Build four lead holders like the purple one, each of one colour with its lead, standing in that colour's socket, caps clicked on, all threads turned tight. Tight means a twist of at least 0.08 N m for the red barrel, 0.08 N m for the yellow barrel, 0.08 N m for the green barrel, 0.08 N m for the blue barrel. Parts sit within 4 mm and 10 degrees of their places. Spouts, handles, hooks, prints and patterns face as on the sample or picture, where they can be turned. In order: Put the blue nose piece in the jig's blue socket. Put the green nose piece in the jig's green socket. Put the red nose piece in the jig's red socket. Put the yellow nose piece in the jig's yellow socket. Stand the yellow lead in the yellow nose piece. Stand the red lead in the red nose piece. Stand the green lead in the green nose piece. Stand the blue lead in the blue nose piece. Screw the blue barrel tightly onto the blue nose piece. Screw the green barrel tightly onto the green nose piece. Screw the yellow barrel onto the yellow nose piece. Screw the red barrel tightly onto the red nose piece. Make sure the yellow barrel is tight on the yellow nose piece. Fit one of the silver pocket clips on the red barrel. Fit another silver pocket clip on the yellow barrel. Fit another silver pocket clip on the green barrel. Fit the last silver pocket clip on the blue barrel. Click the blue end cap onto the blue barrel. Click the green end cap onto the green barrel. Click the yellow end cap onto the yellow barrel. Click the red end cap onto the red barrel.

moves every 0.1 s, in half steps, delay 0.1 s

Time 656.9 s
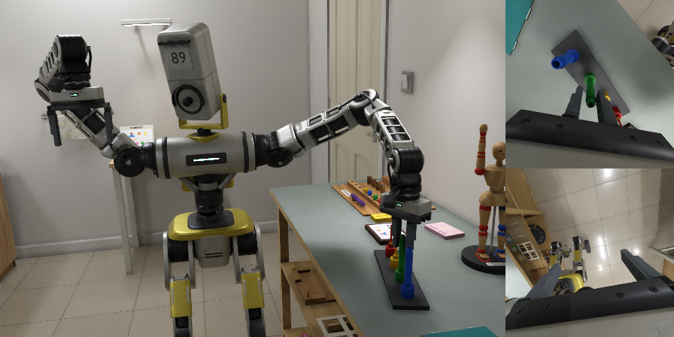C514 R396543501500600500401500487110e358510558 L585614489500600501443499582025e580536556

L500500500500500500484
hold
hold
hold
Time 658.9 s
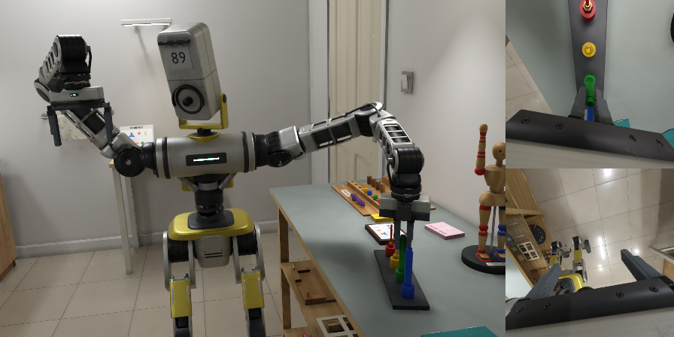C514 R396543501500600500401500487110e358510558 L585615489499600501589501454014e584545559

L500500500500612500500e505516503
L502500499498612501500
L503500500498610501500
L502500499500610500500
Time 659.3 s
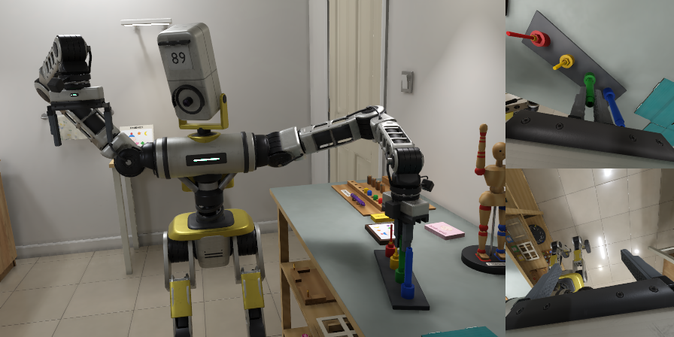C514 R396543501500600500401500487110e358510558 L585615489499600501525501403014e585548559

L502500499499612498500
L502500499499612498500
L502500499500612500500
L502500499500612500500e503510500
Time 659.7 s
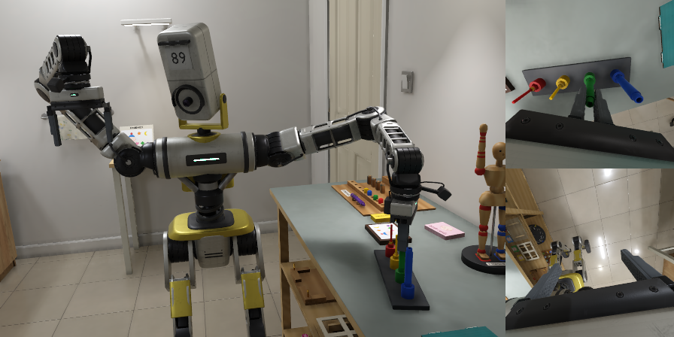C514 R396543501500600500401500487110e358510558 L585615489500600501445500416014e585548560

L500500500500600500500
L500500500497580500500
L500500500499554498512
L502500499500524500500
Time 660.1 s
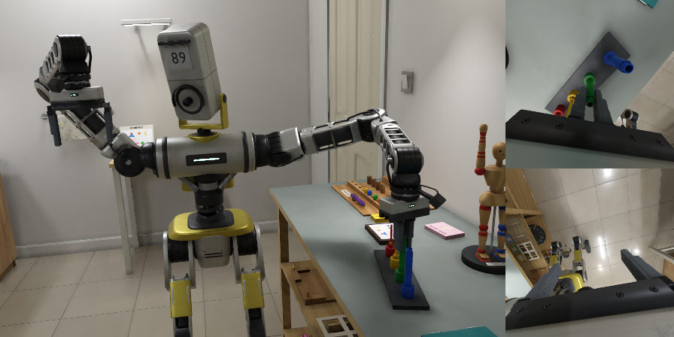C514 R396543501500600500401500487110e358510558 L585615489500600500405500469015e586550560

hold
hold
L498500501500486500500
L498500501500462500500
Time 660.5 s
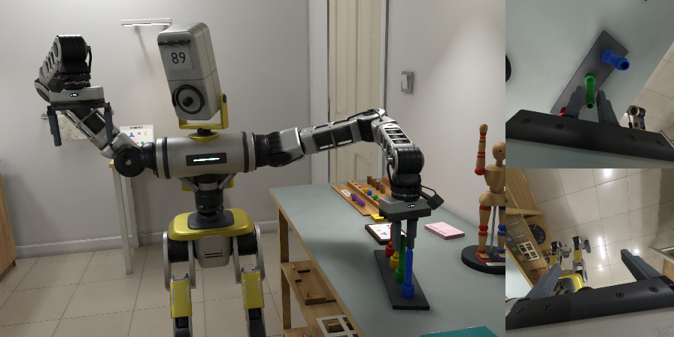C514 R396543501500600500401500487110e358510558 L585615489500600501404500473026e586550560

L500500500500434500500
L500500500502408499500
L500500500502394499500e500502500
L500500500499388498500
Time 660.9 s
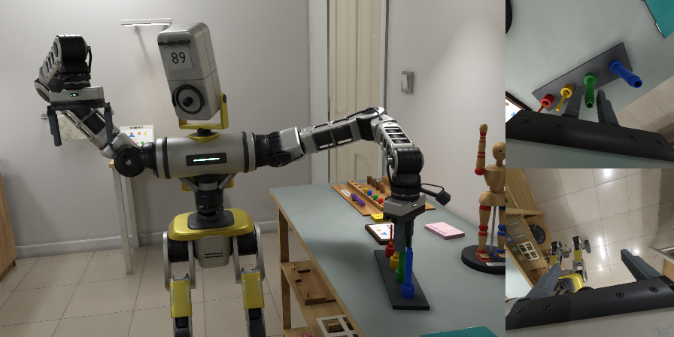C514 R396543501500600500401500487110e358510558 L585615489500600501432501427026e585548559

L501502502499388498500
L500500500500388500500
L499500498500388500500
L500500500500388500500
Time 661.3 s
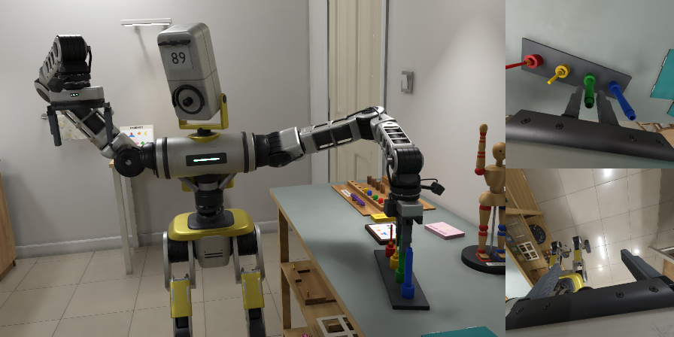C514 R396543501500600500401500487110e358510558 L585615489500600501509501400026e585548560

L500500500500390500500
L500500500500390500500e499496498
L500500500502388499500
L500500500502388499500
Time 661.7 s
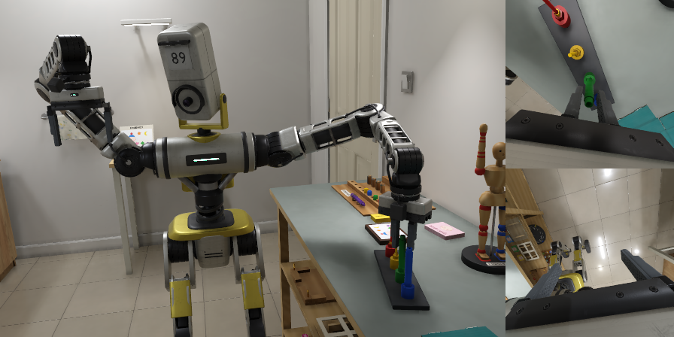C514 R396543501500600500401500487110e358510558 L585615489499600501580501439026e585546559

L500498500499388498500e498494501
L500500500499388498500
L500500500500388500500
L500500500500390500500
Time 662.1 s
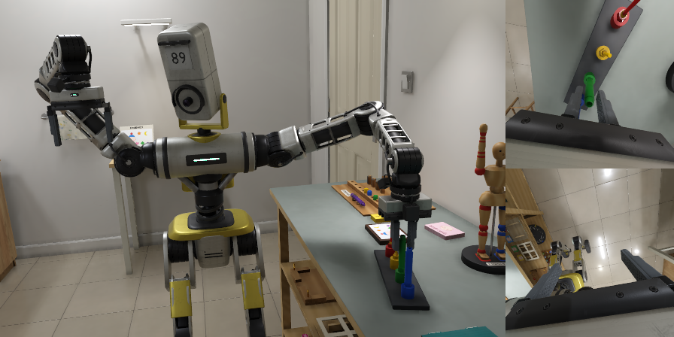C514 R396543501500600500401500487110e358510558 L585615489500600501598500519026e584544559

L500500500502390499500e496490498
L500500500502388499500
L500500500500388500500
L500500500499388498500
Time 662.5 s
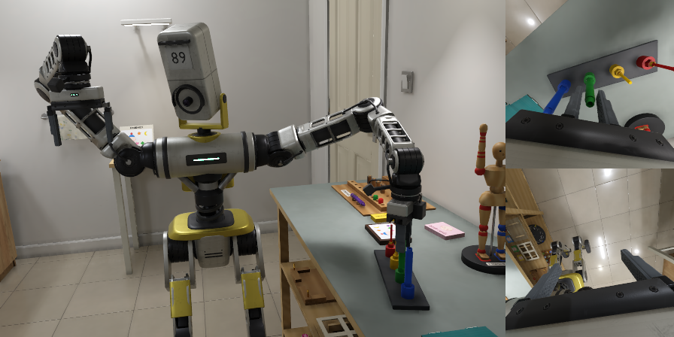C514 R396543501500600500401500487110e358510558 L585615489500600501552499585026e583542558

L500500500502388499500e493488495
L500500500500390500500
L500500500500400500500
L500500500500420500500
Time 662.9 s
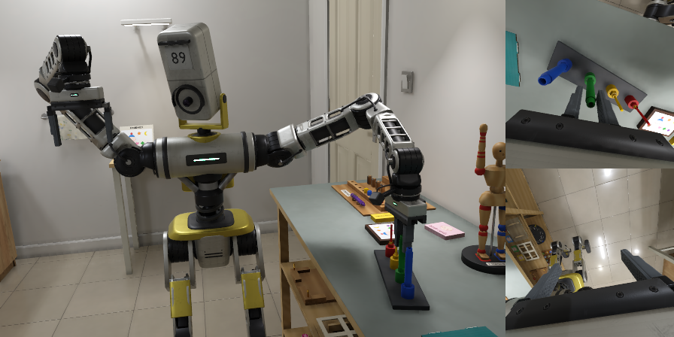C514 R396543501500600500401500487110e358510558 L585615489500600500473500596026e582539557

L500500500500448500500
L500500500502476499500
hold
L500500500500500500500
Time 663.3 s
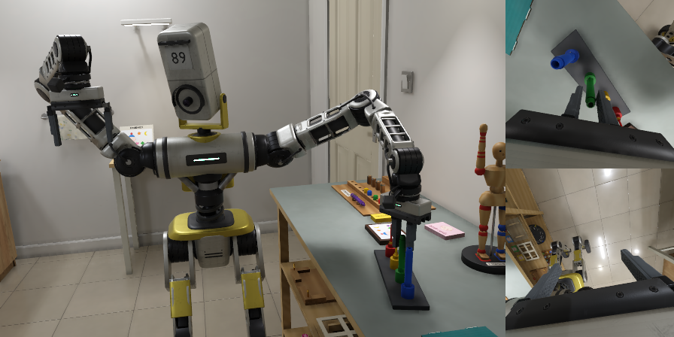C514 R396543501500600500401500487110e358510558 L585615489500600501443499582026e580536556

hold
L500500500500500500483
hold
hold
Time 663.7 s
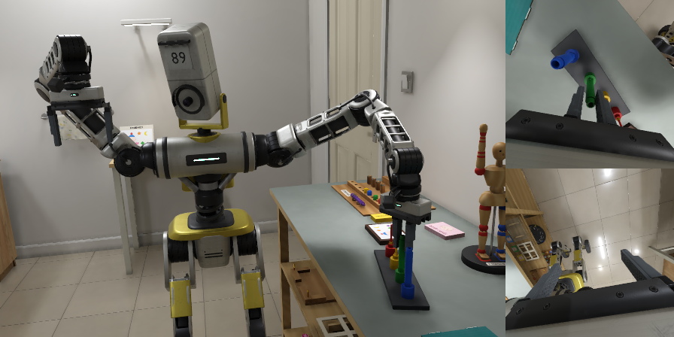C514 R396543501500600500401500487110e358510558 L585615489500600501443499582015e580536556

hold
L500500500500516500500
L500500500500540500493
L500500500498568501500
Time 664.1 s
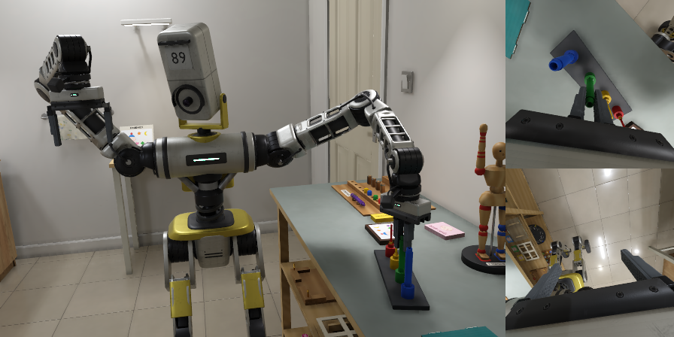C514 R396543501500600500401500487110e358510558 L585615489500600501451499587015e580536556

L500500500498592501500
L500500500500606500500e511522507
L500500500500612500500
L500500500500612500500
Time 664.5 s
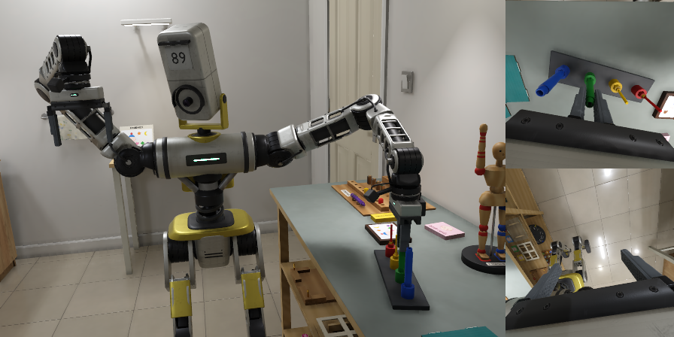C514 R396543501500600500401500487110e358510558 L585615489500600501518499598015e582540558

L500500500500610500500
L500500500500612500500
L502500499500612500500
L503500500500612500500e507516502
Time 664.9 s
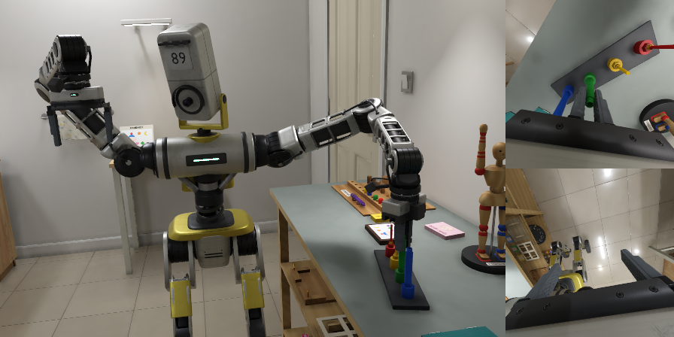C514 R396543501500600500401500487110e358510558 L585615489500600501585500552015e583542558

L503500500500612500500
L503500500500610500500
L500500500500610500500
L500500500500612500500
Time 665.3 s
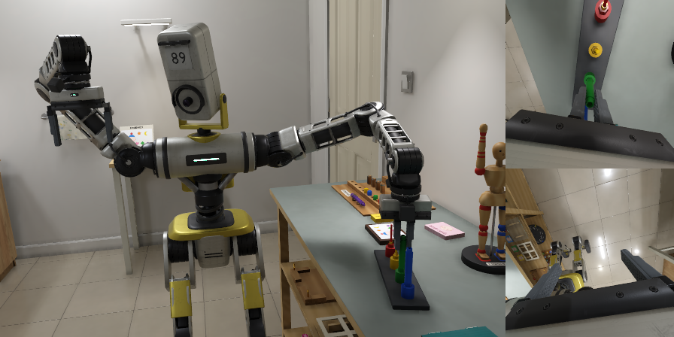C514 R396543501500600500401500487110e358510558 L585615489500600501596501473015e584545559

L500500500500612500500e505514503
L502500499500612500500
L503502500500612500500
L502502499500612500500
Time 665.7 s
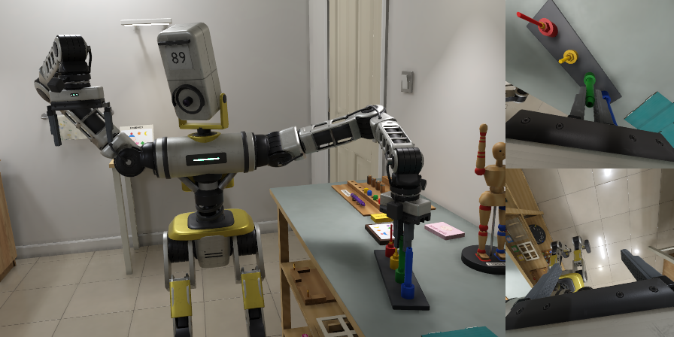C514 R396543501500600500401500487110e358510558 L585615489500600501544501410015e585547559

L500502500498612501500
L500502500498612501500
L500502500500612500500e504514502
L500502500500602500500
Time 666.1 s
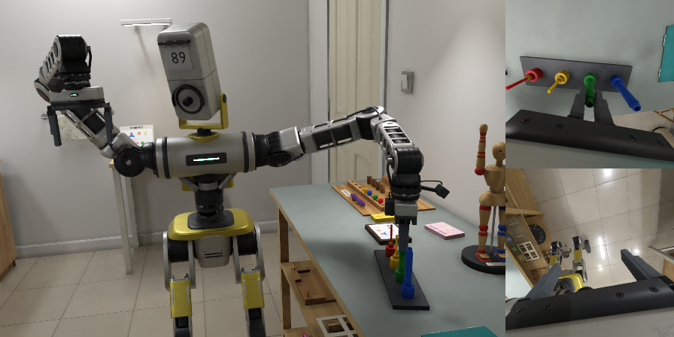C514 R396543501500600500401500487110e358510558 L585615489500600500464500407016e585548560

L500502500500584500500
L500502500500556500500
L500500500500526500500
hold
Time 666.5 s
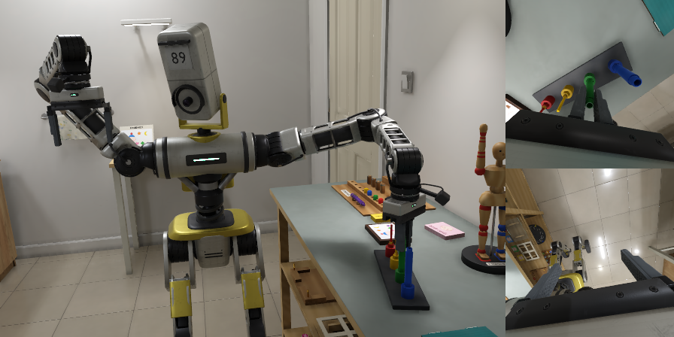C514 R396543501500600500401500487110e358510558 L585615489500600500422500438015e586550560

hold
L500500500500500500511
hold
hold
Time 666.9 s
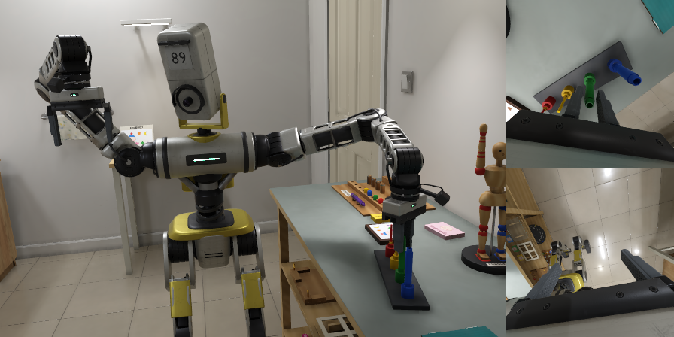C514 R396543501500600500401500487110e358510558 L585615489500600500421500438026e586550560

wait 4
Le493480495
Le489468493
Le488466492
Le487468490
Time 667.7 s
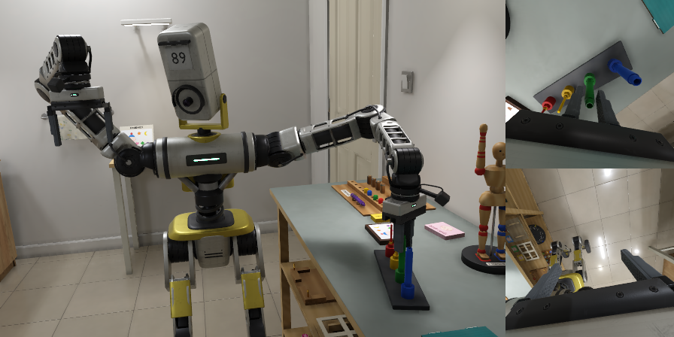C514 R396543501500600500401500487110e358510558 L585615489500600500421500438026e585546559

Le484466490
L500498500e484468490
L500480500e493482498
L500462500
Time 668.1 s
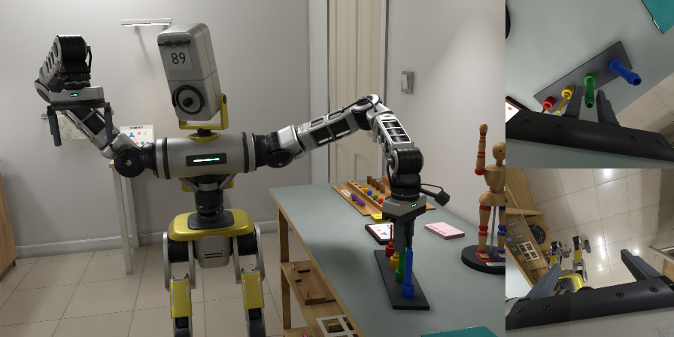C514 R396543501500600500401500487110e358510558 L585615489500600500421500438026e582539558

L500452500
L500452500501498502500
L500464503501482502500
L503478510502462499500
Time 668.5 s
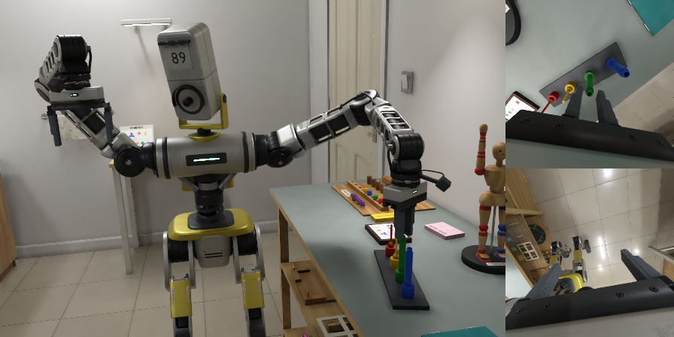C514 R396543501500600500401500487110e358510558 L585605489500600500422500438026e581536559

L511478530502434499500
L519470549500414500500
L528462572500412500500
L534460586500418500500
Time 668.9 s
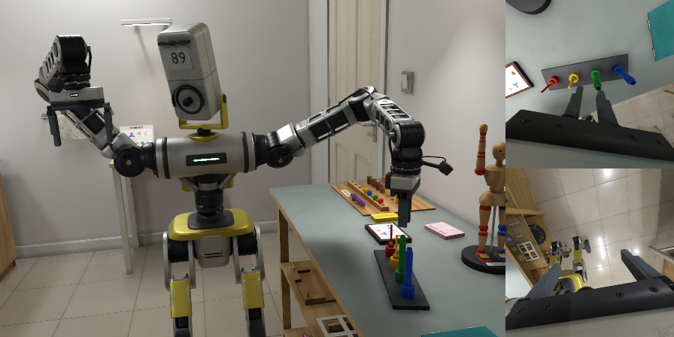C514 R396543501500600500401500487110e358510558 L588599495500600500457500410026e581534566

L531466576500434500500
L524476561502446499500
L524480558503440500500
L528478565503424500500
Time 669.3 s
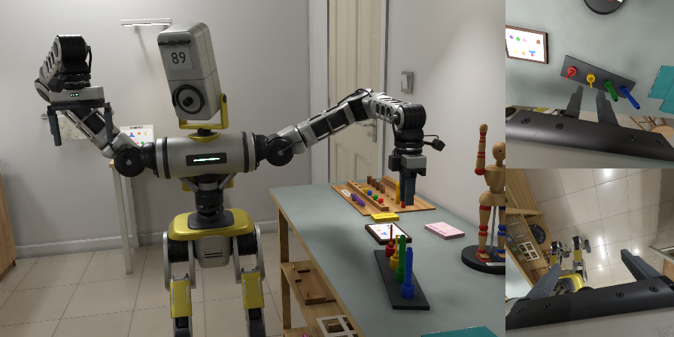C514 R396543501500600500401500487110e358510558 L594592510500600500507500400026e583537582

L535480575502408499500e473470558
L540484584502398499500e464460560
L547490588500394500500e462462557
L550498589500392500500
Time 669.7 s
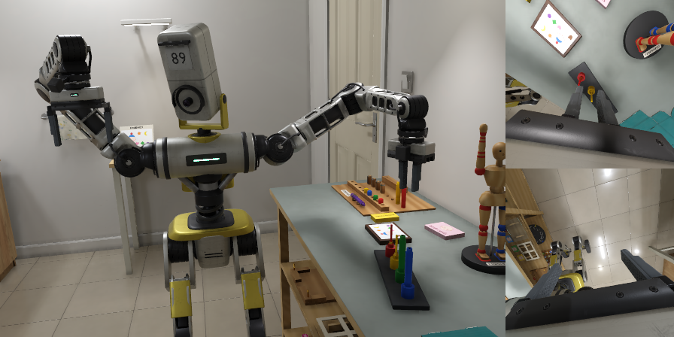C514 R396543501500600500401500487110e358510558 L601588526500600500567500426026e578532594

L554506591502392499500
L556512591502394499500
L557516588502398499500
L556522584500400500500
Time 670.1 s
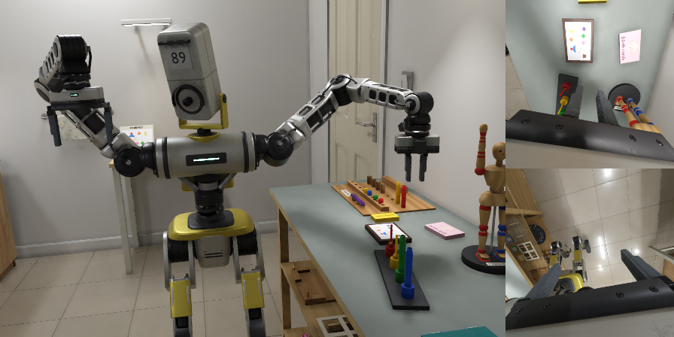C514 R396543501500600500401500487110e358510558 L613589546500600500600500497026e570526604

L554524585500400500500
L551526587503398500500
L545526590503394500500
L538526590502392499500
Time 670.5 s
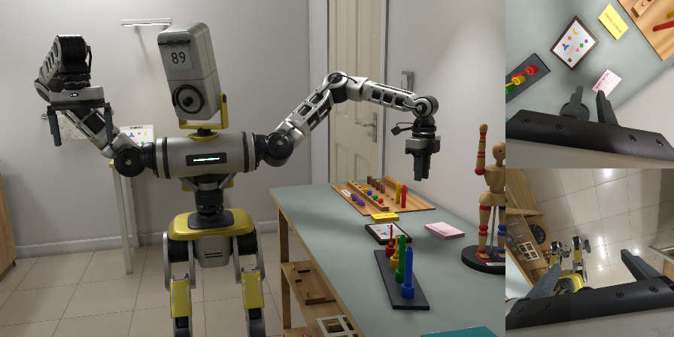C514 R396543501500600500401500487110e358510558 L625594565499600500574501567026e568524606

L531522594502394499500
L523522595502394499500
L516520595502394499500
L509520596502396499500
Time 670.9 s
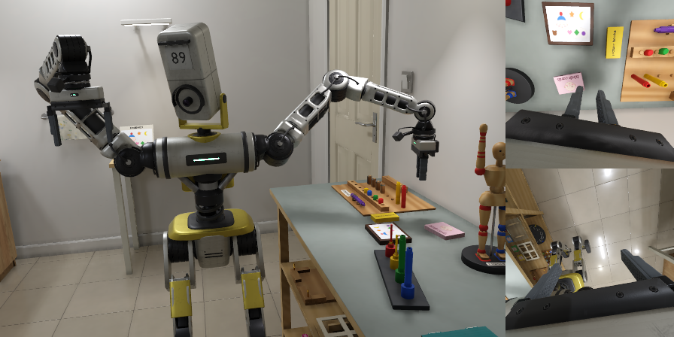C514 R396543501500600500401500487110e358510558 L632599585500600500502500600026e566523607

L503516586500408500500e496494495
L498514574500424500500
L495512569502438499500
L492514576502444499500
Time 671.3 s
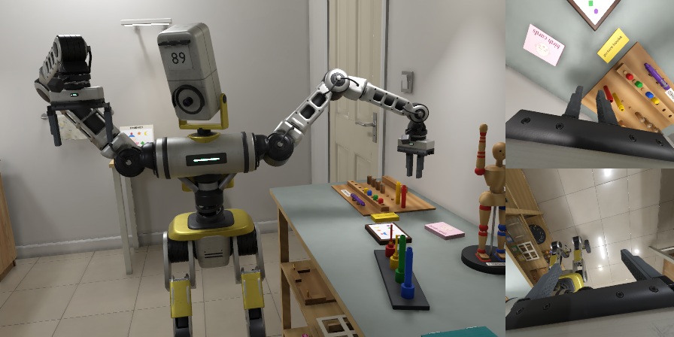C514 R396543501500600500401500487110e358510558 L633603604500600500438500578026e565522607

L490518591501432502500
L490524601501418502500
L491524587500412500500
L494522562500416500500
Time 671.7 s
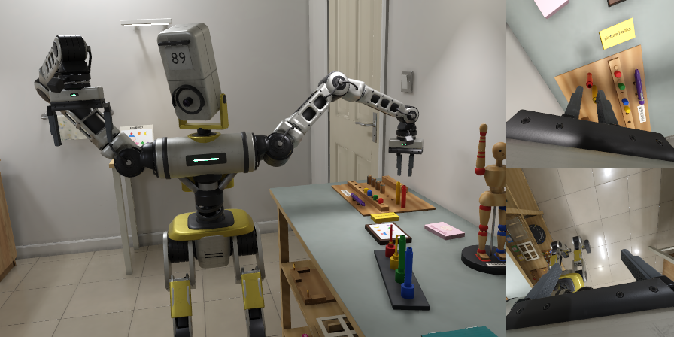C514 R396543501500600500401500487110e358510558 L631607623500600500407500536026e566524610

L498516535502438499500
L498512517503462500500
L498506507501482502500
hold
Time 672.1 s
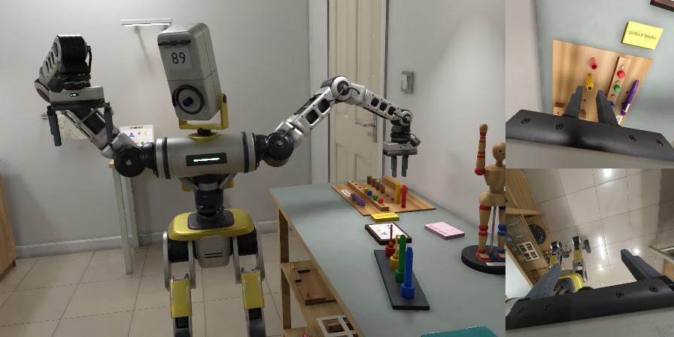C514 R396543501500600500401500487110e358510558 L630611632500600500401500489026e568527610

hold
hold
hold
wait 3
L500518500
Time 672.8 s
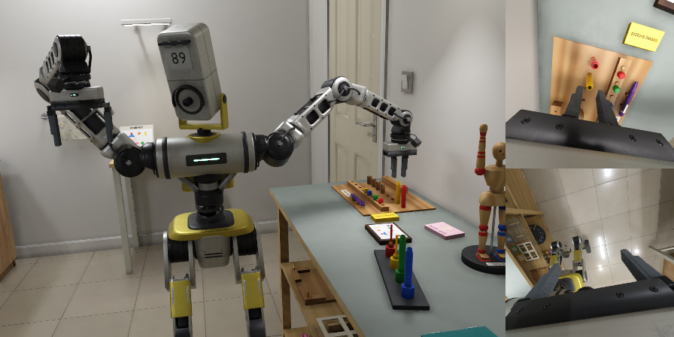C514 R396543501500600500401500487110e358510558 L630611633499600500401500487026e568527610

L500538500499500498500
L502550499
L502550499
L500542500
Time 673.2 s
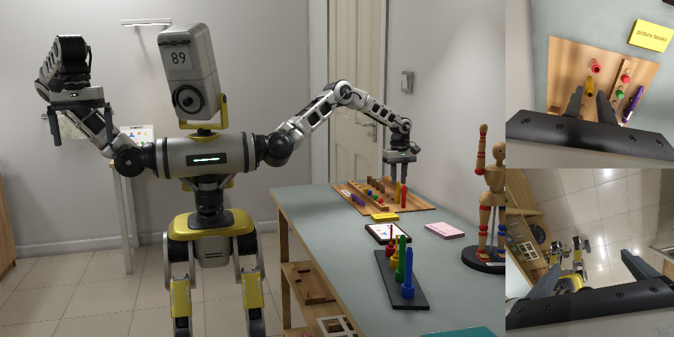C514 R396543501500600500401500487110e358510558 L630619633500600500401500487026e569530611

L500532500
L500516500
hold
hold
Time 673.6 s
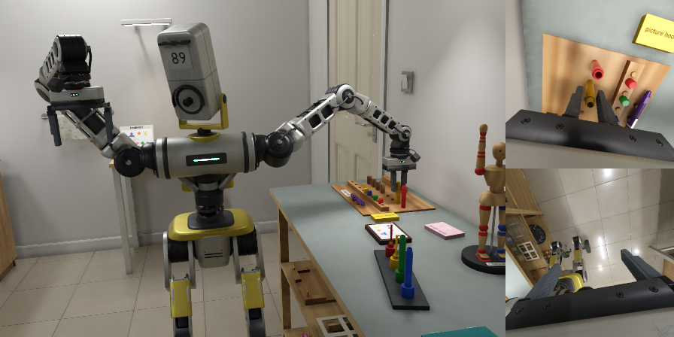C514 R396543501500600500401500487110e358510558 L630625633500600500401500487026e571533611

L500500500500500500484
hold
hold
hold
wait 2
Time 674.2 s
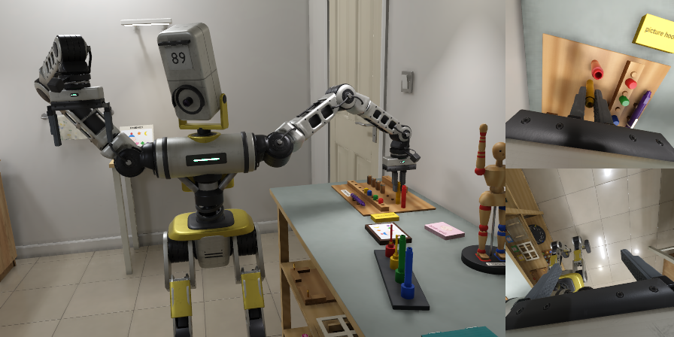C514 R396543501500600500401500487110e358510558 L630625633500600500401500487015e571533611

L502478499500502500490
L506454495
L523434478500502500500
L541430459500504500500
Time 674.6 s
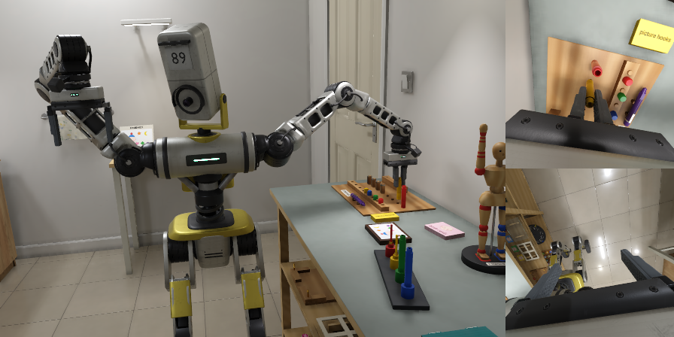C514 R396543501500600500401500487110e358510558 L631618632500600500401500488015e570531610

L545442432500506500500e512492467
L536460411500508500500e511488463
L520476398500506500500e507480458
L504490391500506500500
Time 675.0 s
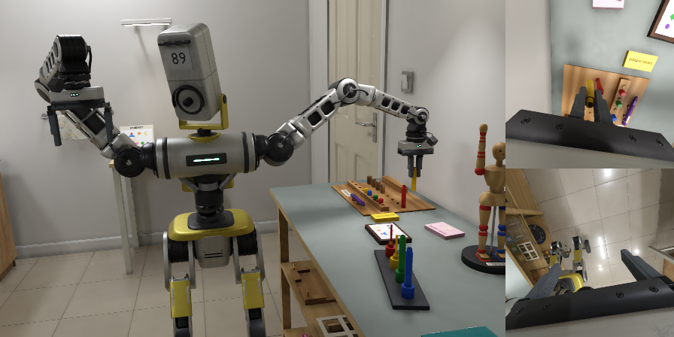C514 R396543501500600500401500487110e358510558 L639607616500600501400500493015e572528603

L493498387
L487502389499504498500
L480502390497506500500
L475500391498506501500
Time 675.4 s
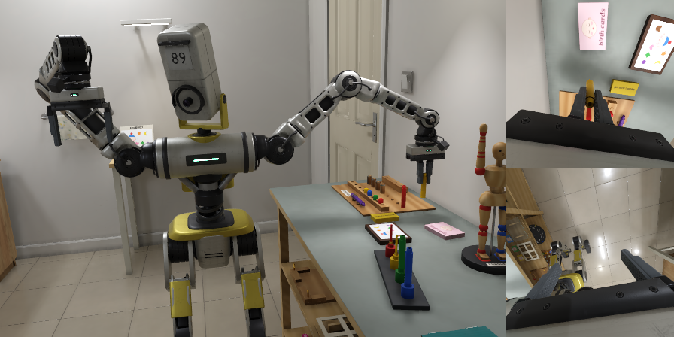C514 R396543501500600500401500487110e358510558 L638607591501600501400501496015e572522593

L469498393500506500500
L462494394500506500500
L455490397498506501500
L452486400498504501500
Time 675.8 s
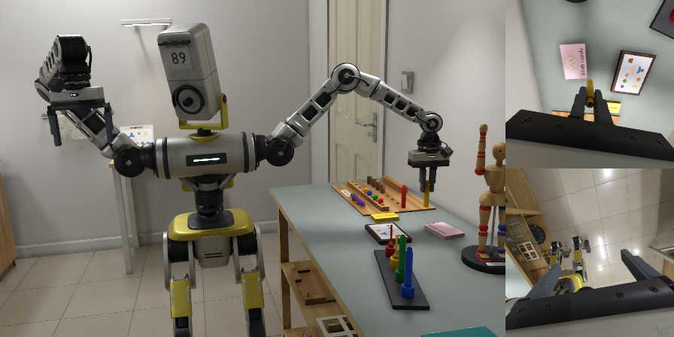C514 R396543501500600500401500487110e358510558 L630606568500600501400500501015e569516582

L449484403498504501500e476476473
L444482404498506501500e481482495
L440480407e485488507
L436478410500504500500e490492510
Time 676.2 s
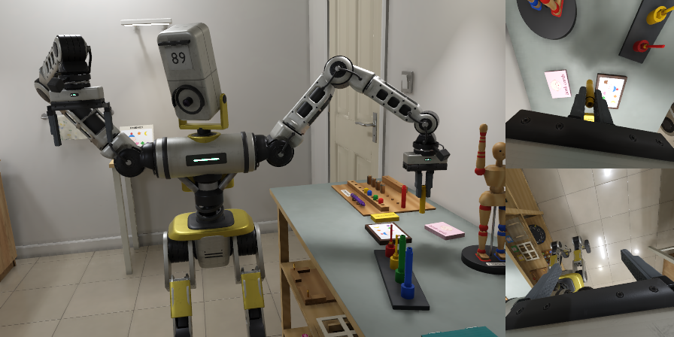C514 R396543501500600500401500487110e358510558 L618602547500600500400500505015e564511576

L436476413500504500500e496496508
L436476413498504501500e501502504
L433478412498504501500e510508500
L432478414500504500500e516512494
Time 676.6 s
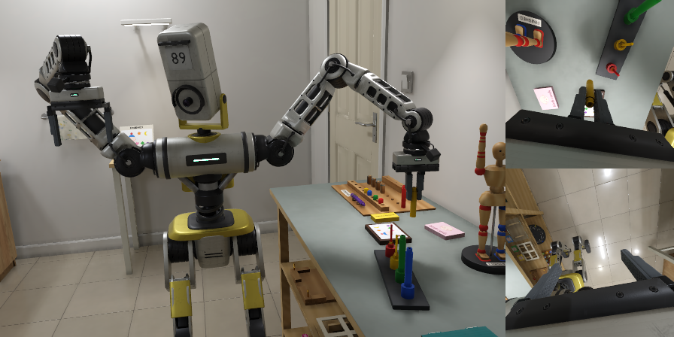C514 R396543501500600500401500487110e358510558 L604597527500600500400500508015e563510577

L433480415500504500500e520518486
L440484420498504501500e517516473
L452490436498504501500e507508468
L465498454498504501500e505506475
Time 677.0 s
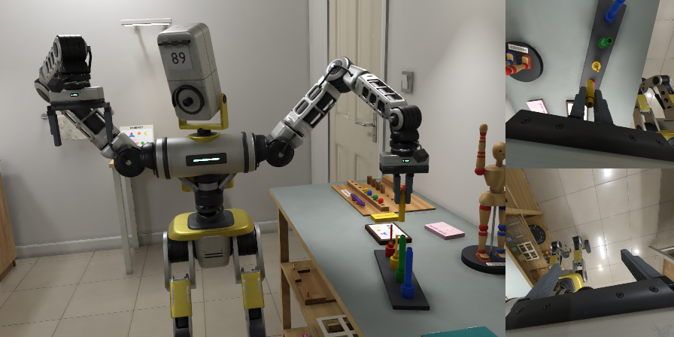C514 R396543501500600500401500487110e358510558 L590593510500600500401500511015e566513574

L478504474e510510487
L491506486500502500500e512512495
hold
L500502500
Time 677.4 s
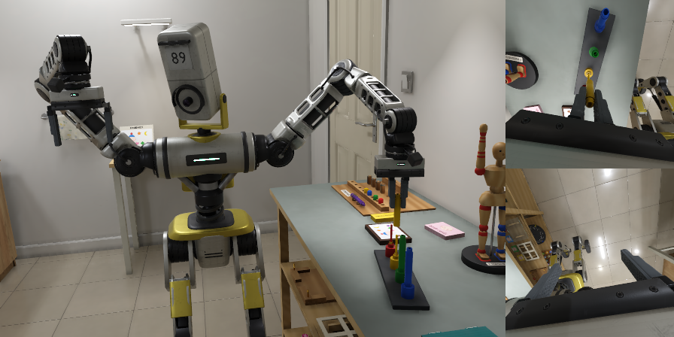C514 R396543501500600500401500487110e358510558 L586594504500600500401500513015e568515570

hold
hold
hold
L502520506
L505538509
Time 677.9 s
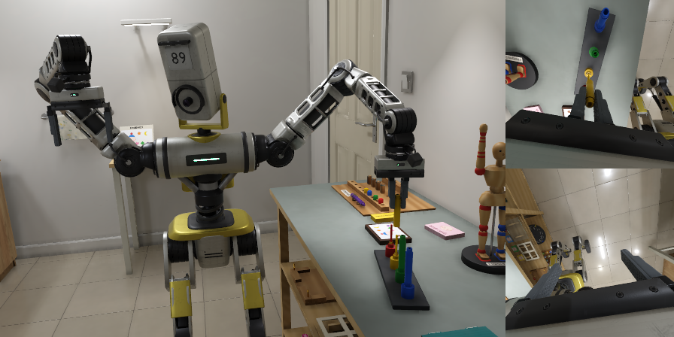C514 R396543501500600500401500487110e358510558 L586594505500600500401500513015e568515570

L504542507498500501500
L503538503
L501540502
L500544500
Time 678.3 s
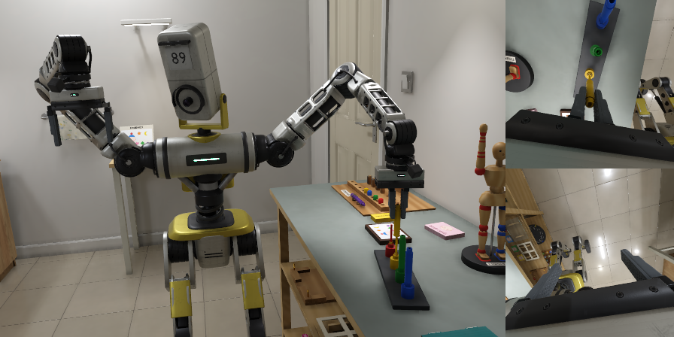C514 R396543501500600500401500487110e358510558 L587602506500600500401500513015e570517570

L500544500
L500540500
L500532500
L500522500
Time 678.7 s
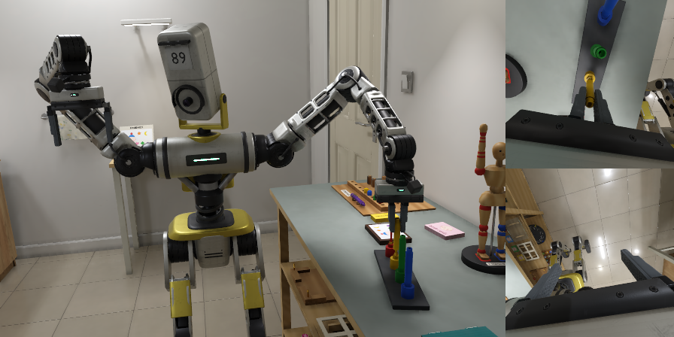C514 R396543501500600500401500487110e358510558 L587611506500600500401500513015e572520567

L500510500
hold
hold
L500504500500532500500
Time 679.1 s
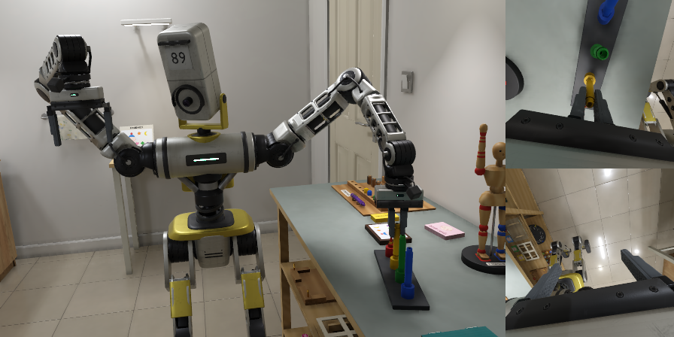C514 R396543501500600500401500487110e358510558 L587614506500600500401500513015e573521566

L500504500500566500500
L500504500500590500500
L500504500500604500500
L500504500500612500500
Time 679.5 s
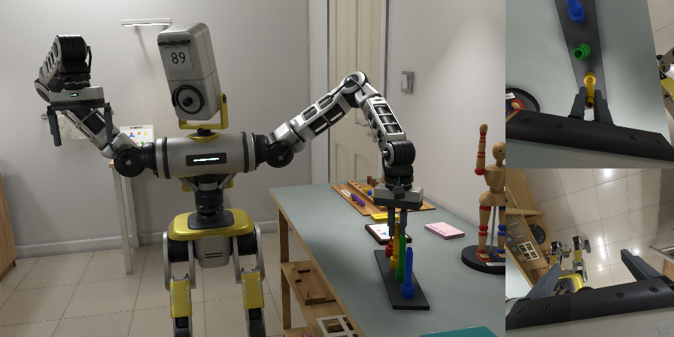C514 R396543501500600500401500487110e358510558 L587614506500600500420500560015e575524568

L501504502500614500500
L500504500500612500500
L500504500500612500500
L500504500500614500500
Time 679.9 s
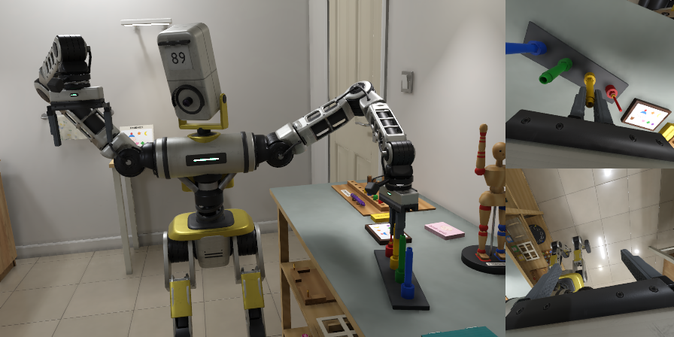C514 R396543501500600500401500487110e358510558 L587614506500600500490500599015e580531572

L500504500500614500500
L502504499500612500500
L502504499498612501500
L502504499498614501500
